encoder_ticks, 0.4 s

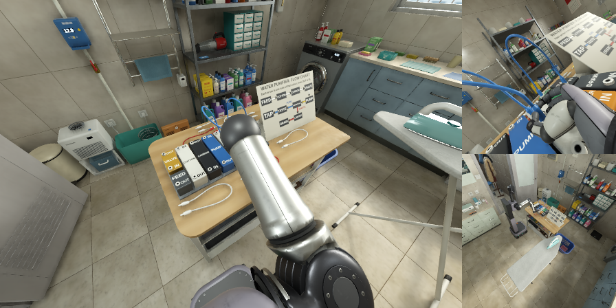R joints 110 2 -24 105 -9 83 110, 585 -279 882, 82 57 -7, 57 -82 0, 3, tips 15 27 90, 15 47 92, 5 38 53, -8 36 47. Torso joints 703. Base. Head -28 48. Camera 121 -39 1374, 59 -32 -74, -47 -88 0
3301,2071,1770,3239,1944,2997,3304,3,15,27,90,15,47,92,5,38,53,-8,36,47,703,0,0,2048,1726,2593

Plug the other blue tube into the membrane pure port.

3302,2071,1770,3240,1944,2995,3304,0,17,44,81,19,30,79,5,38,53,-8,36,47,703,0,0,2048,1727,2593
